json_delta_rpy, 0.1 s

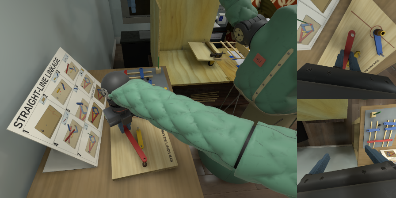R 685 -510 321, 0 0 -100, 0 100 0, 110. L 848 104 74, 0 0 -100, -96 -30 0, 17. Camera 845 467 576, -17 -69 -71, -97 26 -1

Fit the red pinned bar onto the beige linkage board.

{"left": {"position": {"x": -0.3, "y": 0.6, "z": -1.6}, "rotation": {"roll": 0.1, "pitch": 0.0, "yaw": -0.2}, "grip": 0.00}}
